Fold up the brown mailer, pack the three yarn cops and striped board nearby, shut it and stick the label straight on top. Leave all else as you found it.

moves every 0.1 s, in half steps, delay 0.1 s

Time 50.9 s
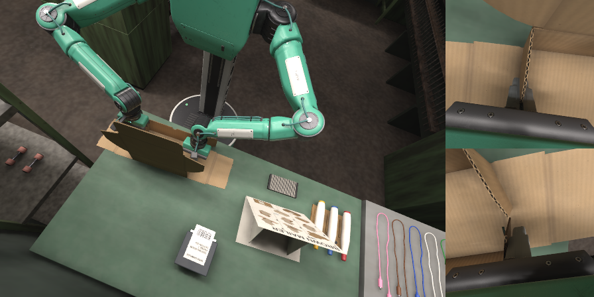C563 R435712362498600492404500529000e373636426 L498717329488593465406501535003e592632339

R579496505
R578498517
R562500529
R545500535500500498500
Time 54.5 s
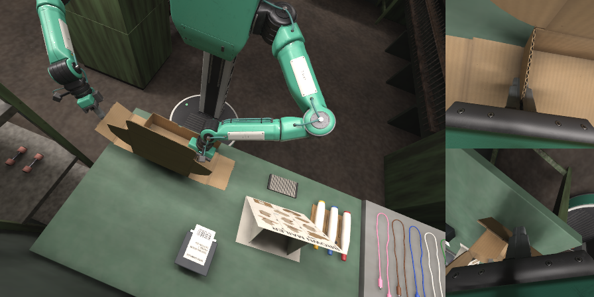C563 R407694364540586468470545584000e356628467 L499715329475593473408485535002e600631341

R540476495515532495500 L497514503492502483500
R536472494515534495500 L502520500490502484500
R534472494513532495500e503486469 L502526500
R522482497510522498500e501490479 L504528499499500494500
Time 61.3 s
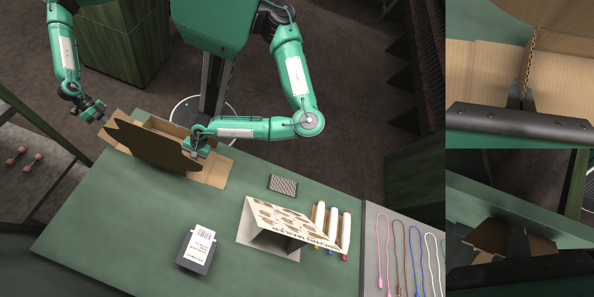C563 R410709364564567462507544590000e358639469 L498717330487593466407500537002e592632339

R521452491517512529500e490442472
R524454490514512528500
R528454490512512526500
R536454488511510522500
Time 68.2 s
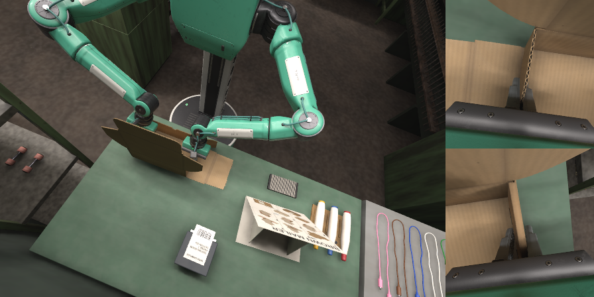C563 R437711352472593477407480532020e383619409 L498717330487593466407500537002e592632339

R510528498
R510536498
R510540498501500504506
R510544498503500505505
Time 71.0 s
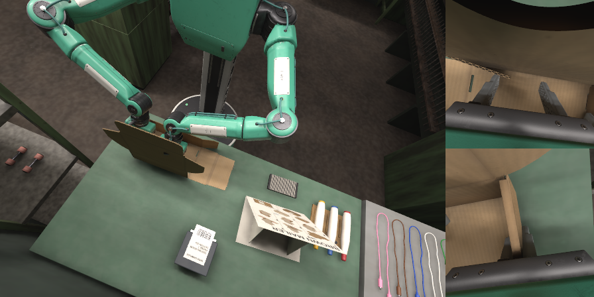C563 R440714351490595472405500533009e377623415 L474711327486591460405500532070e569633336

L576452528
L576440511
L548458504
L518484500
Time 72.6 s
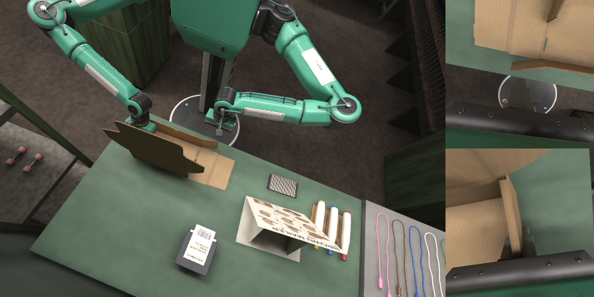C563 R440714351490595471405500533009e377623415 L523693358499600497405500532000e613618344

L508576510
L500576492
L493554461
L487526431
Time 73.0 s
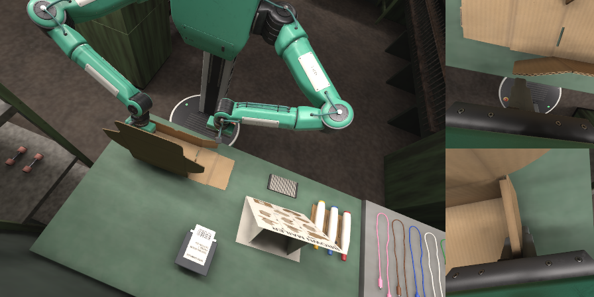C563 R440714350490595471405500533009e377623415 L525708358500600500405500532000e613625345

L470508421e475496487
L451500427e454494480
L428498446e433500474
L414498466e416508474
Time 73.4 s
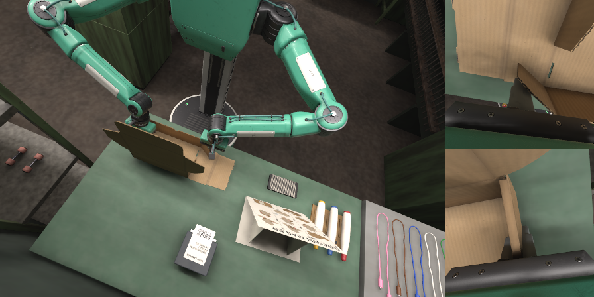C563 R440714350490595471406500533009e377623415 L517710343500600500405500532000e608626342

R500514502 L408498494e411512477
L411496522e414512482
L428498545e430512489
L452500558e450514495
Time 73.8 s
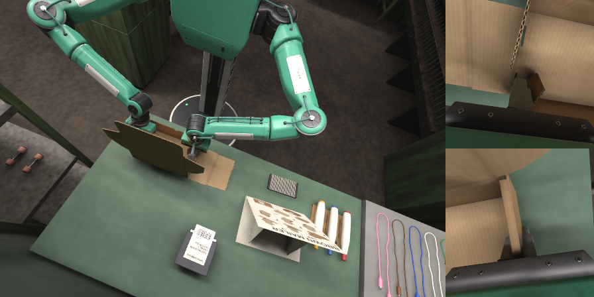C563 R440714350490595471405500533009e377623415 L498710343500600500405500532000e590627337

L474500559e467510497
L488500554
L495500534
L500500510
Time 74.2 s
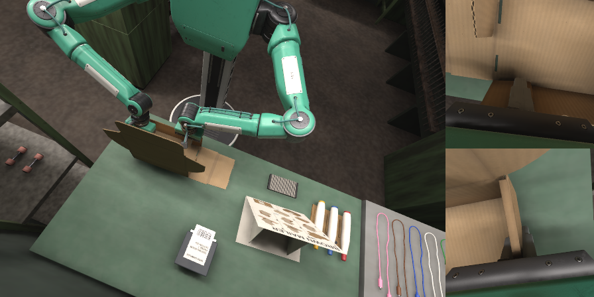C563 R440714350491595471405500531009e377623415 L493710354500600499405500532000e581629336

L508498472
L518494434
L542480423
L560468437
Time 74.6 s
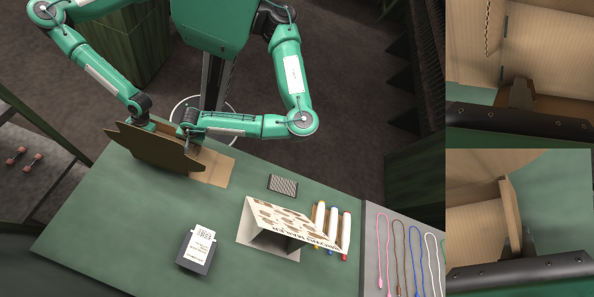C563 R440714350491595471405500532009e377623415 L496709346500600500405500532000e584629336

L545472463
hold
hold
L498500500
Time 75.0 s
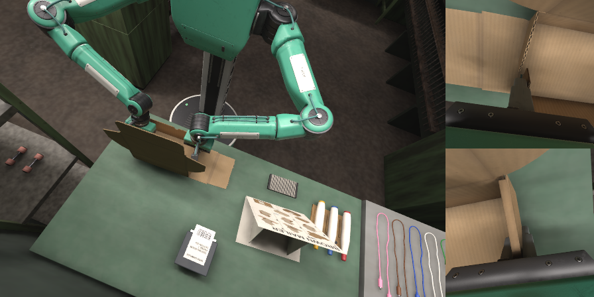C563 R440714350490595471405500532009e377623415 L503705339500600500405500533000e593625338

L500500500
hold
L515496493501498504500e521492503
L550488474500498516500e576488520
R500510502 L581480459497498525500e626486539
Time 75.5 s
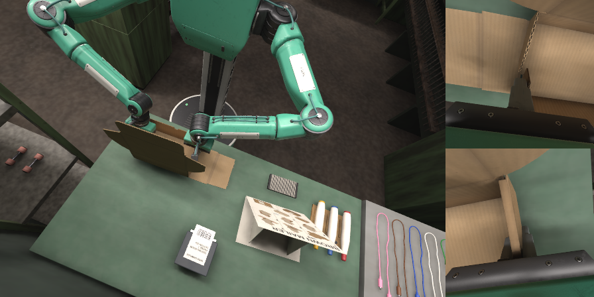C563 R440714350490595471405500532009e377623415 L504705338499600500405499532000e595625338

L597478456498496529500e637488555
R500508500 L594476454498496529500e631488565
R498506502 L592476455498496529500e621486571
R498504502497500497500 L592476455498498529500
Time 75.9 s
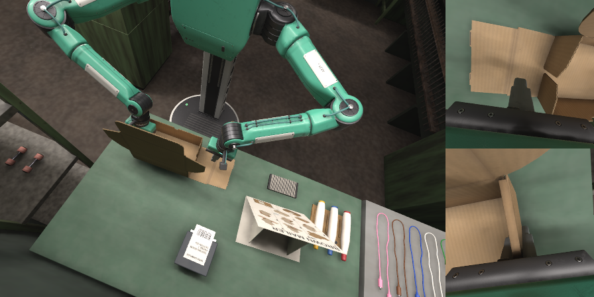C563 R440714350490595471405500532009e377623415 L523700329479598498407481530000e622622349

R498504502495500489500 L592476455498498529500
R496504501492500481500 L587476458498496527500
R497506503491500477500 L565484469499496523500
R497506503491500477500 L538492479500498520500
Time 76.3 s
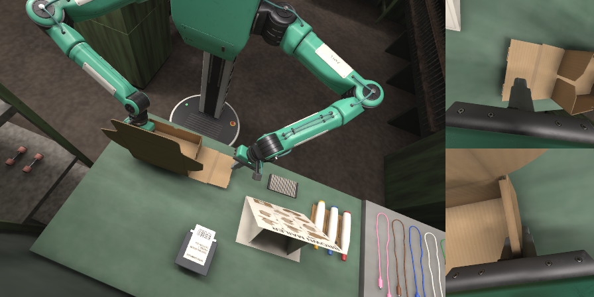C563 R440714350497595469406507532009e375624419 L543696320459591497412462528000e643619366

R497506503493500477500 L510502492503500514500
R497506503494500481500 L490506502502500510500
R497506503495502487500 L472506512503500505500
R497506503498502492500 L461502517
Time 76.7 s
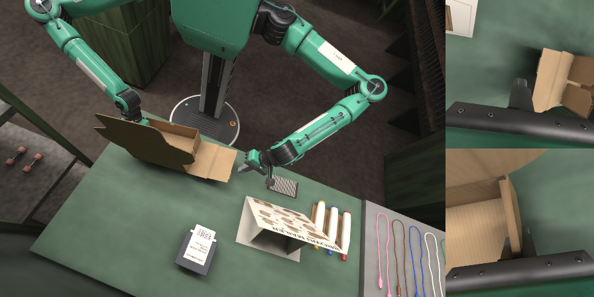C563 R440714351511593464408522531009e370626427 L547695317450586497416452527000e647619371

R498506502 L453498519
R500506502500500502500 L451496519
R500506502504500509500 L453490521498500498500e476500475
R502506502506500517500 L458484522497500497500e478494476
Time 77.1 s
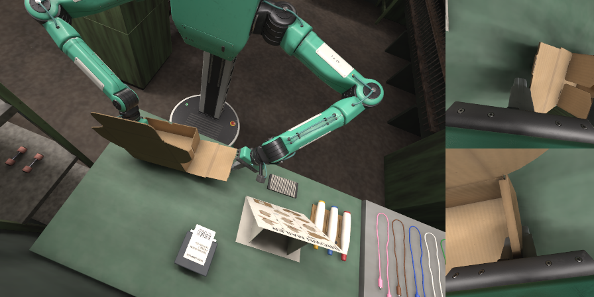C563 R439714351514592463409526531009e369626428 L538696320448585498417450526000e644621367

R506506501507500521500e527490455 L456482522
R504506501508500525500 L462478521499500494500
R504506501508502525500 L462472523496500493500
R502506502507502523500 L466470520496500493500
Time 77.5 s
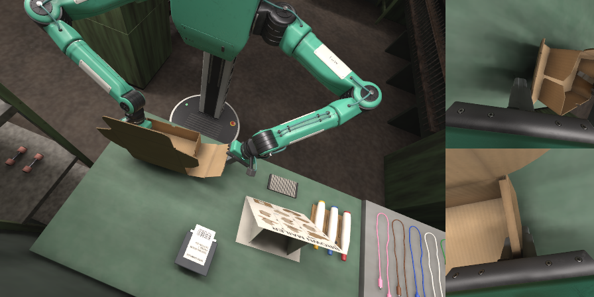C563 R440714351502594467406513531009e374624420 L530693324450586497416452527000e639620362

R502510502 L471474517497500495500
R500514502 L482482512
L492492508500500498500
hold
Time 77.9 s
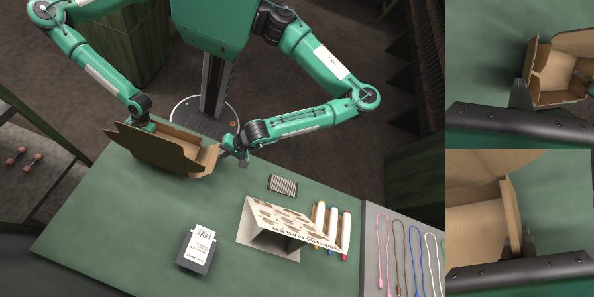C563 R440714350490595471405500532009e377623415 L523687327454589494414457528000e636619359

hold
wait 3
L497496503
hold
hold
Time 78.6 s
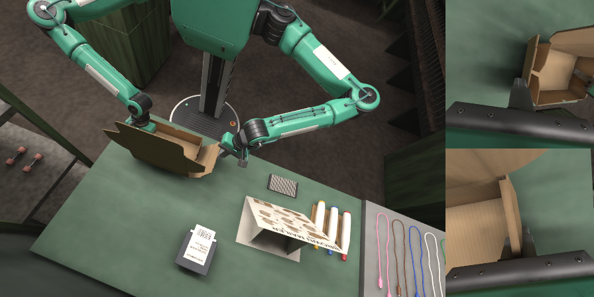C563 R440714350490595471405500532009e377623415 L523687328455589495414458528000e635619358

hold
L496496499497500497540
L493494495492498494540
L488494494490498492540
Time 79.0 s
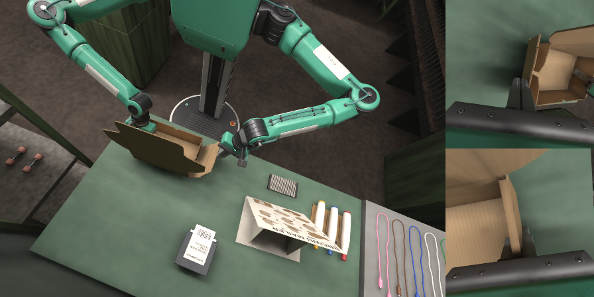C563 R440714350490595471405500532009e378623415 L523687328456589494413459528012e635619358

L483494496488496490534
L465492500487496487500
L448492506484496485500
L437496512484498483500e419492449
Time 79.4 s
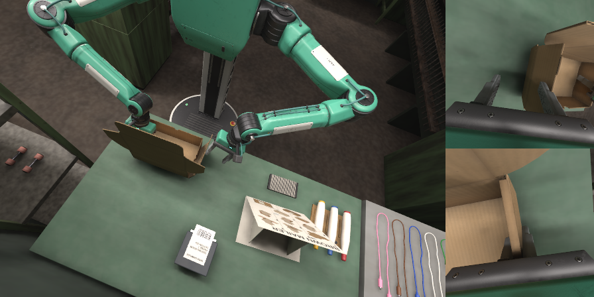C563 R440715350490595471405500532009e378623415 L519685326463592485410468529068e629618353

L434504517485498481500e408492447
L439514520489498478500e399502451
L447526518491500477500
L454540516493500479500
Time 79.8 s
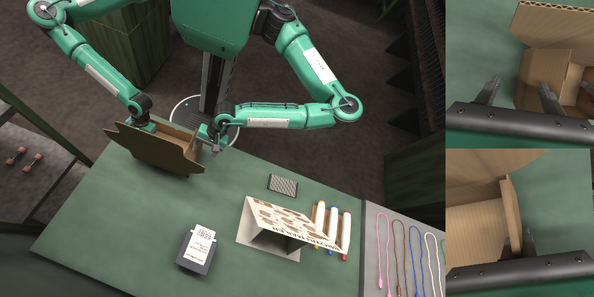C563 R440715350490595471405500532009e378623415 L506686329476594476406484530068e611617343

L462554515493500479500
L476560510493500479500
L487562505494500481500
L498560502494500481500e451520493
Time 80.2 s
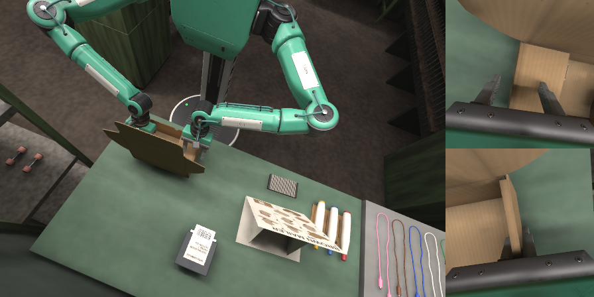C563 R440715350490595471405500532009e378623415 L498696332491595470405500531068e593622337

L508558500495500479500e456514494
L514556497495500479500
L515550495496500480500
L512532497495500489500
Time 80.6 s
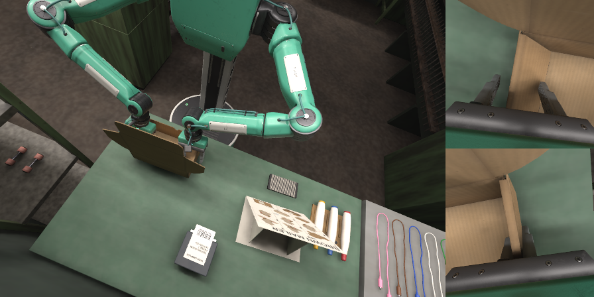C563 R440715350490595471405500532009e378623415 L499708332504594467406515531068e583626336

L504510499497500495500
L502502502500500498500
hold
L502500500500500500460
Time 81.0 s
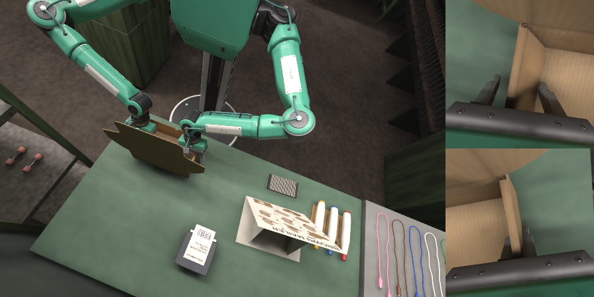C563 R440715350490595471405500532009e378623415 L500712331509593465407521530068e581628336

L504498499500500500460
L506498499500500500461
L513500495
L506504499
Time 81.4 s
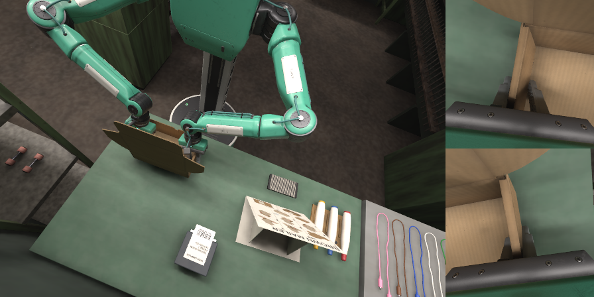C563 R440715350490595471405500532009e377623415 L501712331507594465407518531020e583627336

hold
hold
hold
L504510499
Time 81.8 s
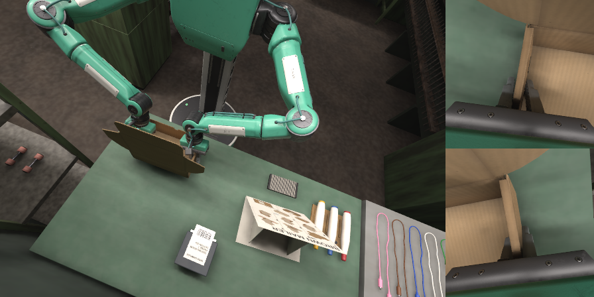C563 R440715350490595471405500532009e378623415 L501712331507594466407518531019e584628336

L504518499
L504526499
L504534499
L504538499
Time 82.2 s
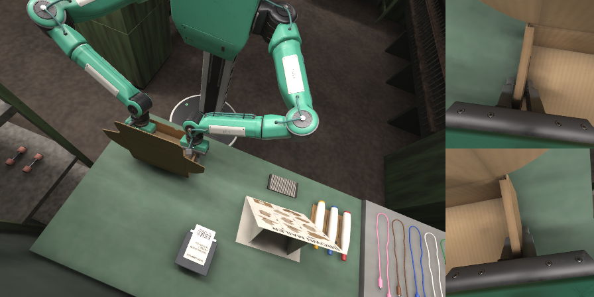C563 R440715350490595471405500532009e378623415 L501713331506594466407518531020e584628336

L504540499
R500512502 L504534499
R500508500 L504526499
R500504500 L504512499
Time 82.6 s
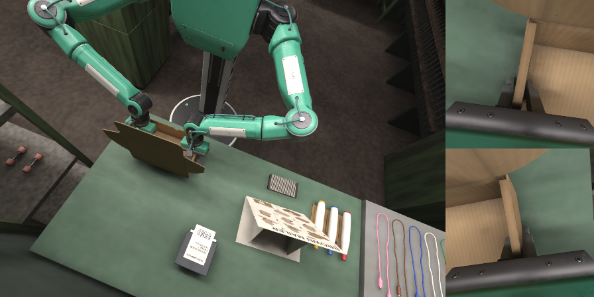C563 R440715350490595471405500532009e378623415 L501716331506594467406517531020e584630337

R500500498 L504500499e479492497
R500498498 L502496500
R500498500 L502496502
hold
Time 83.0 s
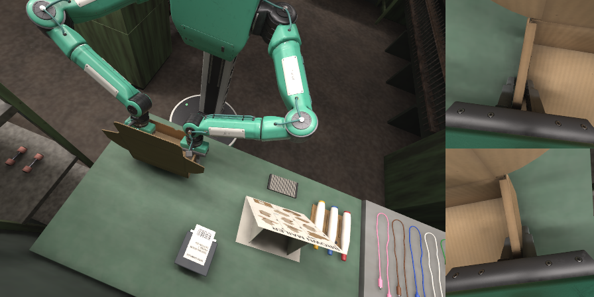C563 R440715350490595471405500532009e377623415 L501715331506594467406517531020e584629336

hold
hold
hold
R498474502500500502529 L497478503497500497518
R498448502500498502500 L493452504500500500500
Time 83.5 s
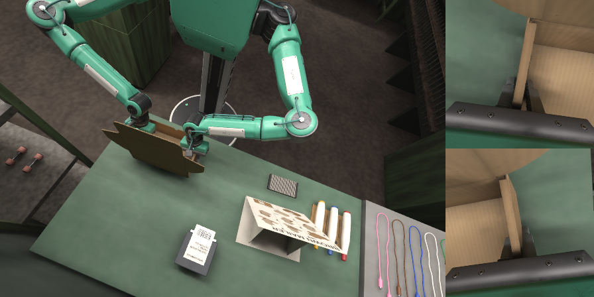C563 R440715350491595471405500532009e377623415 L501715331506594466406517531020e584629336

R501416506504498499500 L494422508503500503500
R503400514508500498500 L499404515508500508500e528456498
R504394516508502498500 L505396515510498510500e539448499
R496398519508508498500 L515402511512498510500e546454504
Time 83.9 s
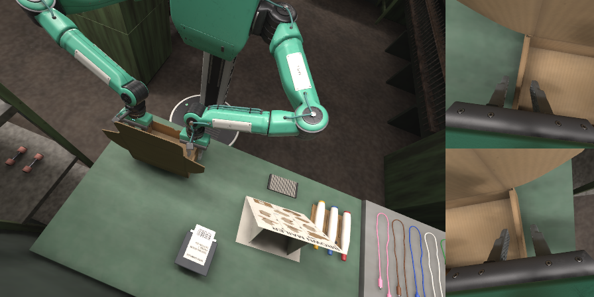C563 R440696352492596474405500531038e375614417 L500698333502596470405511531038e588622336

R473418525509526496500 L548434495512500508500e573466514
R448442532509544496500 L587476476509502504500
R435452537509554496500 L615502464508500500500
R435452539507556494500 L624510460508500498500
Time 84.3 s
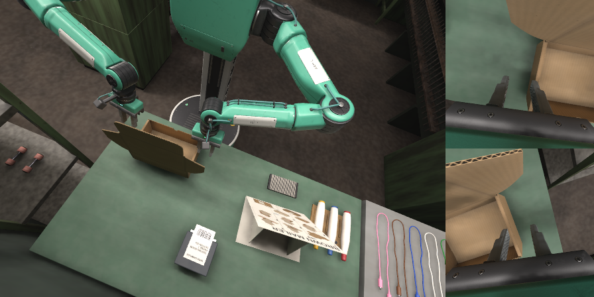C563 R432680357489598482414500551038e371604423 L513687330497597478405504531038e603615339

R431454540507558494500e473478553 L628512459508502498500e607496556
R433456538505558495500e475478553 L624510460506502499500e599490558
R433456538505558493500 L624510460506500499500e592492561
R433456538505558493500 L624512460508500498500e579494560
